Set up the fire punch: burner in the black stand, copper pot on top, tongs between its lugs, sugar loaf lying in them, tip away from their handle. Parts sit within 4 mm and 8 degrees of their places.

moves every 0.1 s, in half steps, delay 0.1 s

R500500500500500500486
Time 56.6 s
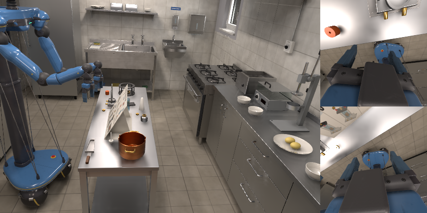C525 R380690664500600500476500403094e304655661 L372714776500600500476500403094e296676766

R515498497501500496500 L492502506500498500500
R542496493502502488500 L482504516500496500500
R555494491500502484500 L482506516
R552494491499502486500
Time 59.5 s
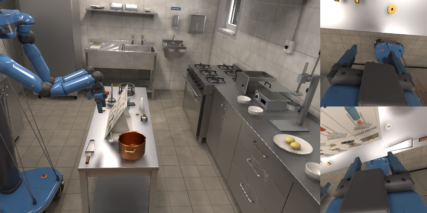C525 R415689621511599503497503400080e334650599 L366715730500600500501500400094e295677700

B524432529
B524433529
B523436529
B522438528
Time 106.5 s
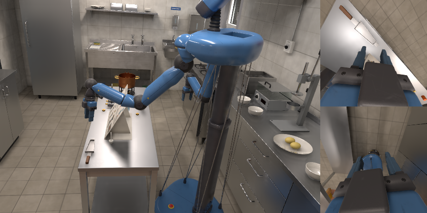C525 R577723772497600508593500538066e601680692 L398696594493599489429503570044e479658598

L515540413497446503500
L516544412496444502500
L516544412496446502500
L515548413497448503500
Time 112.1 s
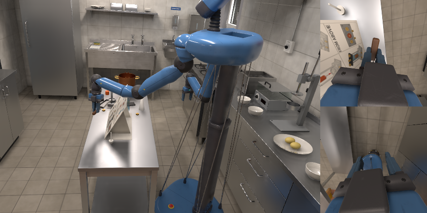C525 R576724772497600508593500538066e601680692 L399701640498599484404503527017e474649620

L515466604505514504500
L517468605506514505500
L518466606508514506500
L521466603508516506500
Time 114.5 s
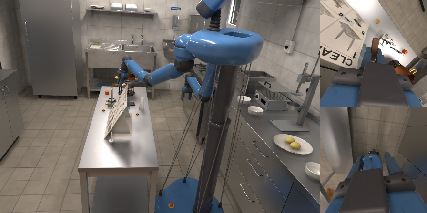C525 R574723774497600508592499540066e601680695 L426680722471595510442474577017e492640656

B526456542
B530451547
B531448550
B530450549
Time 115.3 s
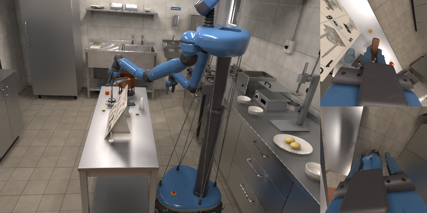C525 R537724812495600506578500562066e584680740 L407681724469595502424474559017e489640675

B504492507
B504490508
B509478515
B516465524
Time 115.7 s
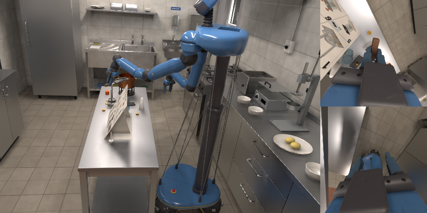C525 R532723814495600507576499565066e581680746 L405680722469595502422474557017e488640678

B521455530
B525449535
L497504513 B526446537
B525448536
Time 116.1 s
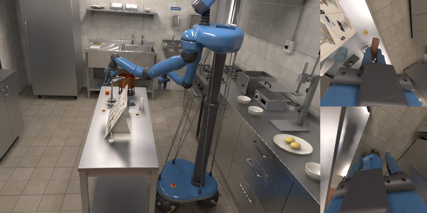C525 R516724832494600506570500572066e573680765 L400681728469595498417474549017e487640689

B522453534
B519461529
B513471521
B507483512
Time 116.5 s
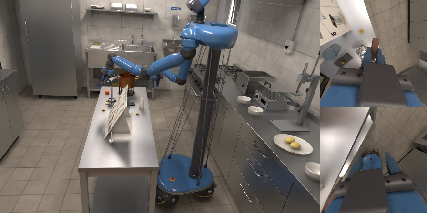C525 R500724846494600505563500578066e561680787 L393681731470595495413474541017e484640701

B503492505
B503489506
B505476513
B508463521
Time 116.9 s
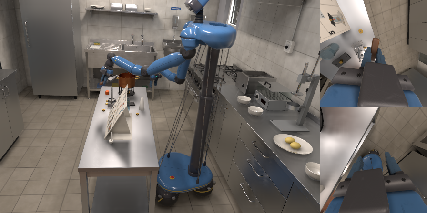C525 R496723848494600505560499580066e558680792 L392681731470595495412474539017e483640705

B510453526
B512446529
B513442531
B513444531
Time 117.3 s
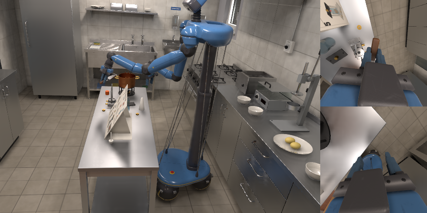C525 R486723861493600505555500584066e552680810 L391681737470595493409474532017e483640717

B511450529
B510458525
B507468519
B504481511
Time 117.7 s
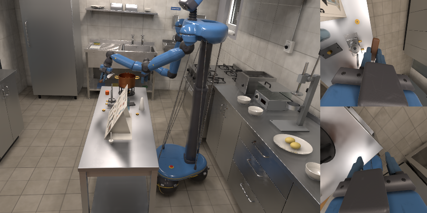C525 R471724877493600504547500588066e542680830 L388681744471595489406474524017e482640732

B501492505
B500492505
B500482510
B500471516
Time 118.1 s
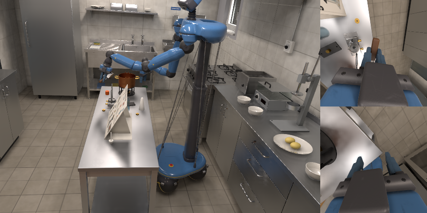C525 R468724879493600504545500589066e539680835 L388681745471595489406474522017e482640736

B499462521
B500454524
B500450527
B500449529
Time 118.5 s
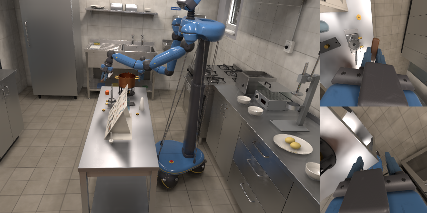C525 R460724890493600503539500592066e535680849 L389681750472595487405474515017e483640746

B500451528
B501454526
B500461523
B500470518
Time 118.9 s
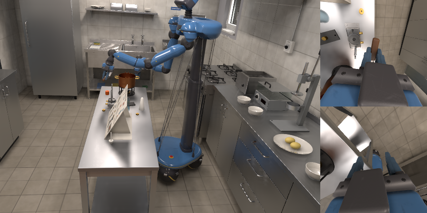C525 R449724901492600503531500595066e527680867 L390681756473595485404474507017e485640760

B500480512
B500490506
B498494505
B496488510
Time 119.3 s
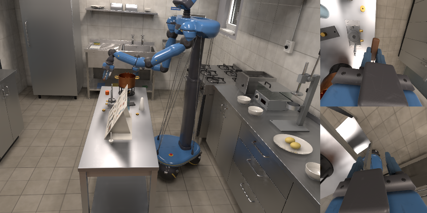C525 R445724905493600502528500596066e523680875 L391681759474595484403474504017e485640766

B494478519
B493469527
B491462532
B490457536
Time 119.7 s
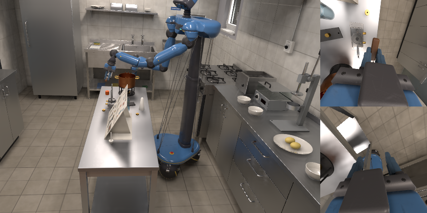C525 R440723906492600503521499598066e520680881 L396681756475595483403474498017e488640770

B489456539
B490457539
B490460536
B492466531
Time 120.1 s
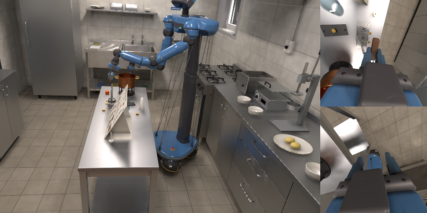C525 R431724912492600501510500600066e514680895 L404680758477595479404474487017e494640781

B493474524
B496483515
B497491507
B496494506
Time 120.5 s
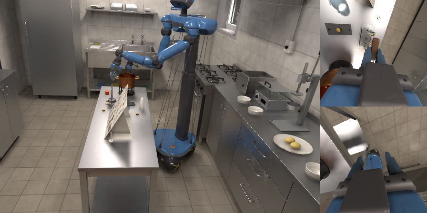C525 R425724914492600500504500600066e508680903 L408680759478595478405474481017e497640788

B490490511
B483481519
B477474525
B474469530
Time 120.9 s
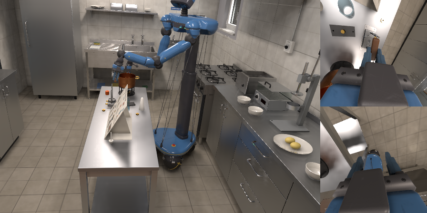C525 R425723913492600501499499600066e508680907 L415682757480595478406474476017e501640792

B473468531
B474469530
B477474526
B482480521
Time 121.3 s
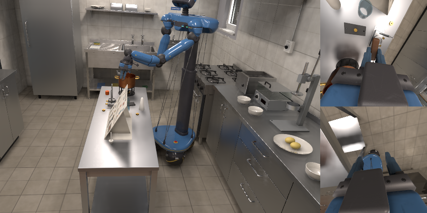C525 R425724920492600499491500600066e508680919 L427680764481595475409474469017e512640804

B489488513
hold
hold
hold
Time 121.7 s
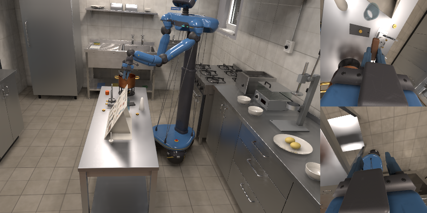C525 R425723921492600499487500599066e508680925 L434680765482595475410474465017e516640810

hold
hold
hold
L503496528501504498500
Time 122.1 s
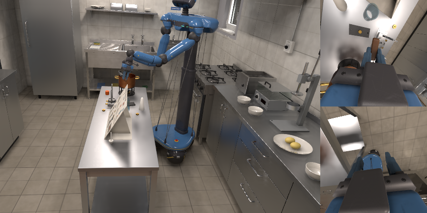C525 R424724920492600499487500599066e508680924 L433681764482595475410474465017e516640810

L503500552501508496500
L504502573502512494500
L505502588502514494500
L504504595503516497500
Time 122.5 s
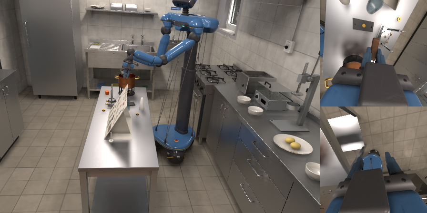C525 R424724921492600499487500599066e508680925 L434681777483596477407477471017e517643814

L503506596500516500500
L504514589499514504500
L503524578499512507500
L500532550501508506500
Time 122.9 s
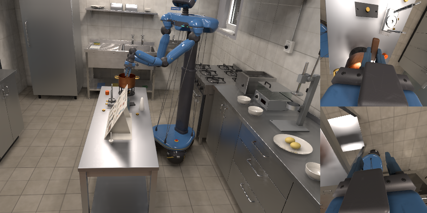C525 R424724921492600499487500599066e508680925 L435684797480595478405476482017e520651824

L499534523
L499522507502502501500
hold
hold
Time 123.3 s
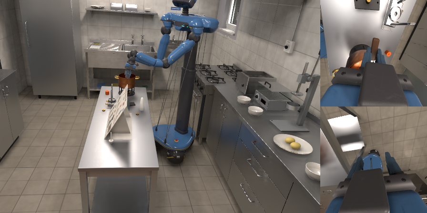C525 R424724921492600499487500599066e508680925 L434689802477595479405474485017e524655828

hold
hold
hold
hold
hold
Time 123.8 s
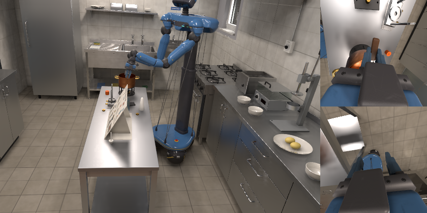C525 R425724921492600499487500599066e508680925 L434689802477595479405474485017e524655828

L500498500
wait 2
L501500498
L501502496
L500504497
L500506500500502500500
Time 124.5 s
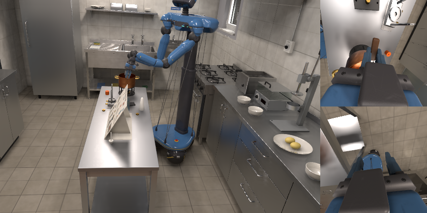C525 R425724921492600499487500599066e508680925 L434690801477595479405474485017e524655828

L502506501
L503506503500500500500
L504504501
L507504501501500498500
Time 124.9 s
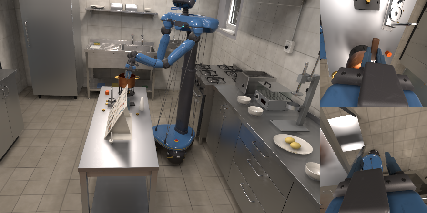C525 R424724921492600499487500599066e508680925 L435691801477595478404474486017e524655828

L506506499501500496500
L502508501502500491500
L499508502504500483500
L499508502506500474500
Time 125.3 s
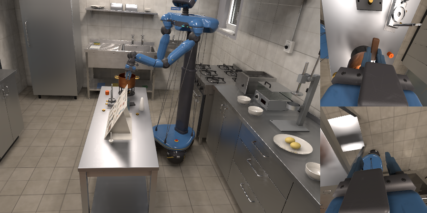C525 R425724921492600499487500599066e508680925 L435693801483596479403479485017e523655828

L500506500506500471500
L500504500505500475519
L502502501502500486500
L502500501501500496500
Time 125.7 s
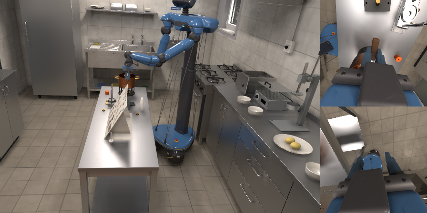C525 R424724921492600499487500599066e508680925 L435695801502598483401499485017e513643826

hold
hold
hold
L500500500
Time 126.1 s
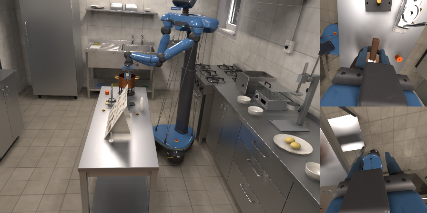C525 R425724921492600499487500599066e508680925 L435695801502598483401500485036e512641826

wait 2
L501478498
L503456497502498501534
L513450485511490506500
L526460472520482514500
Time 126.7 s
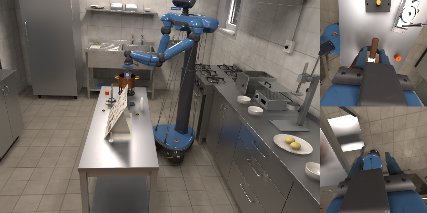C525 R424724921492600499487500599066e508680925 L435690801502599483401499485036e512641825

L539482459528474523500
L550506453533468530500
L555524449534466534500
L555534452533466535500
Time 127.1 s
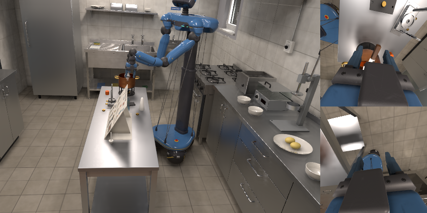C525 R424724921492600499487500599066e508680925 L443686793487599501407488466069e523651817

L557538456532468537500
L559542458531468538500
L560544459529466537500
L560544459529466537500
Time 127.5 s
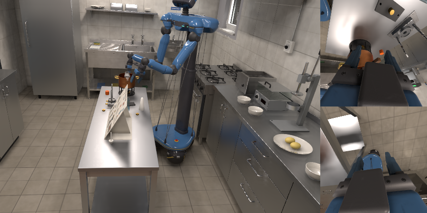C525 R425724920492600499487500599066e508680925 L454693784462591516421477443070e544666813

L560542456526464537500
L561542455525464536500
L563544456523464538500
L563544456523462538500
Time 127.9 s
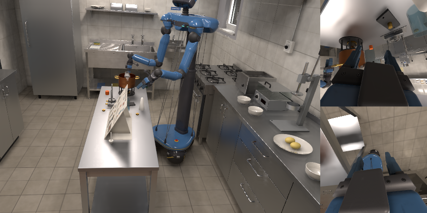C525 R425723921492600499487500599066e508680925 L467702775433572520447473419070e565676818

L561542455522460536500
L558542452522460534500
L556544448522458534500
L550542446520456532500
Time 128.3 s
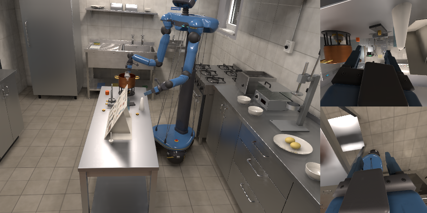C525 R425723921492600499487500599066e508680925 L482713763411545505484480403070e578680827

L538542445520456529500
L523542447518458525500
L500534456512470517500
L482522469506482508500
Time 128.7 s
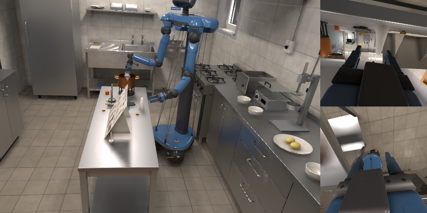C525 R425723921492600499487500599066e508680925 L491722751405525480520496402070e581680829

L482510485503492503500
hold
hold
hold
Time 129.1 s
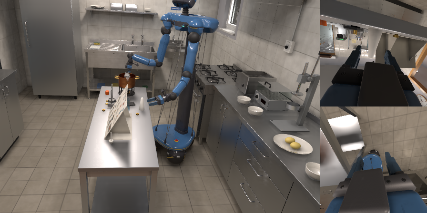C525 R424724920492600499487500599066e508680925 L488725747406522473528500404070e579680826

hold
L475504495500500503494
L454510490
L445510485
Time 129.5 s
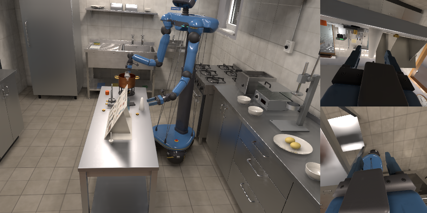C525 R425723921492600499487500599066e508680925 L488725747406521473528500404070e578680825

L447510485
L459508490
L474506494
L487502497
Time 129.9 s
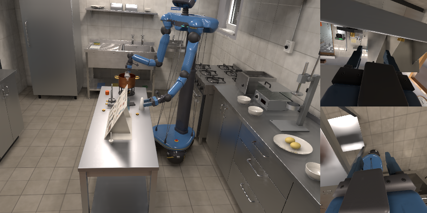C525 R424724920492600499487500599066e508680925 L475728744406520473528500404064e571677817

hold
hold
L500500500500500500466
hold
hold
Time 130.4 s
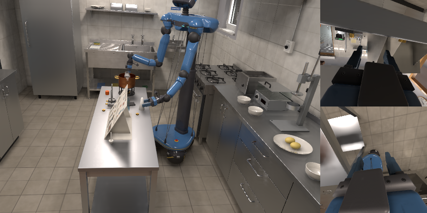C525 R425724921492600499487500599066e508680925 L473728743406520473528500404064e569676815

hold
hold
hold
hold
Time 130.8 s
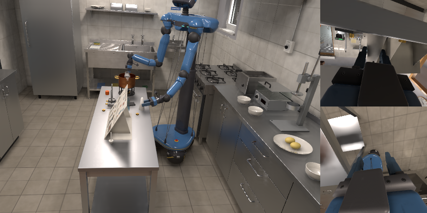C525 R425724921492600499487500599066e508680925 L473728743406520473528500404039e569676815

hold
L500500500500500500493
hold
hold
hold
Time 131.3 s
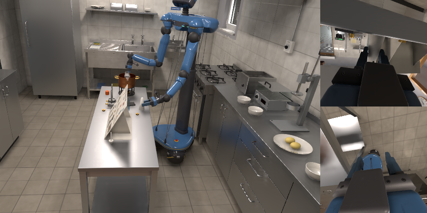C525 R425724921492600499487500599066e508680925 L473728743406520473528500404033e569676815

hold
L500500500500500500507
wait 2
L499478502500502500500
L493454505498506499500
L479434516493516496500
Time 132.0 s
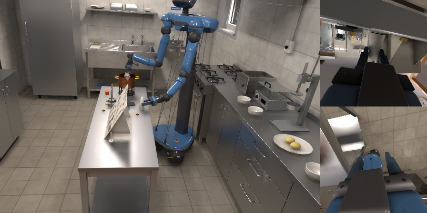C525 R425724921492600499487500599066e508680925 L473727743406521474527500404032e570677816

L460424532488530493500
L444424545486544486500
L434430552483552480500
L433438556482552477500
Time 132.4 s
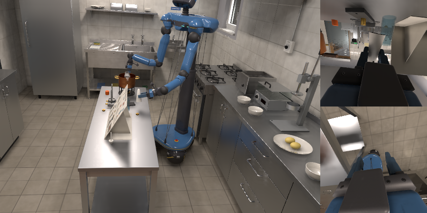C525 R425723921492600499487500599066e508680925 L464710751404528496501490401032e569676816

L433442559482552475500
L436444558482552472500
L437446560482552472500
L438446563480550471500
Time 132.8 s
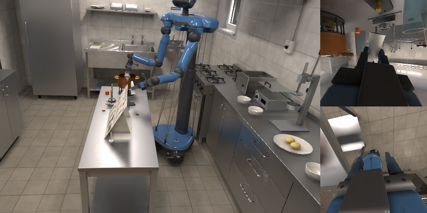C525 R424724920492600499487500599066e508680925 L449698763416548527460481410032e556670807

L438446563479548469500
L440446562476546470500
L443448565474544468500
L448450569470542467500
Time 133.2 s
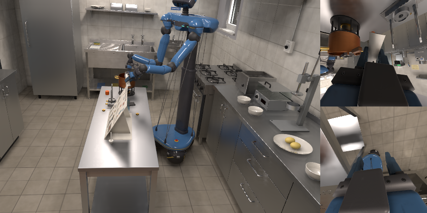C525 R424724920492600499487500599066e508680925 L436687777443571542427481434032e536655800

L454452574464538468500
L465460583462534468500
L477468590460528470500
L492476595459524474500
